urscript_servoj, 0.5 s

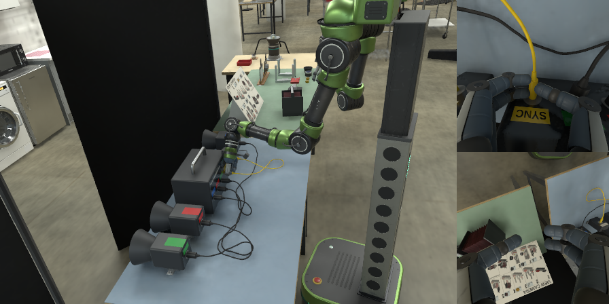R joints 47 6 134 -6 -111 -139, 362 -470 289, 24 26 -93, -9 96 25, 32, tips 0 -25 129, 12 24 130, -12 24 130. L joints -6 13 82 -37 -101 -73, 553 233 58, 12 -2 -99, -23 97 -5, 4, tips 0 11 127, 12 -11 129, -12 -10 130. Torso joints 757. Base. Camera -215 1438 983, 47 -74 -49, -87 -49 -10
servoj([0.8244, 0.0963, 2.3402, -0.1130, -1.9386, -2.4293]) # right
rq_move(191) # right
set_thumb([0.000, -0.025, 0.129]) # right
set_index([0.012, 0.024, 0.130]) # right
set_middle([-0.012, 0.024, 0.130]) # right
servoj([-0.1081, 0.2247, 1.4301, -0.6536, -1.7584, -1.2786]) # left
rq_move(247) # left
set_thumb([0.000, 0.011, 0.127]) # left
set_index([0.012, -0.011, 0.129]) # left
set_middle([-0.012, -0.010, 0.130]) # left
set_torso([0.757])
set_base([0.000, 0.000, 0.0000])

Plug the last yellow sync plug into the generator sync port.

servoj([0.8166, 0.0989, 2.3350, -0.1187, -1.9378, -2.4254]) # right
rq_move(190) # right
servoj([-0.0980, 0.2628, 1.3769, -0.6522, -1.7387, -1.2758]) # left
rq_move(255) # left
set_thumb([0.000, -0.008, 0.112]) # left
set_index([0.012, 0.006, 0.119]) # left
set_middle([-0.012, 0.007, 0.119]) # left
set_base([0.000, 0.000, 0.0002])
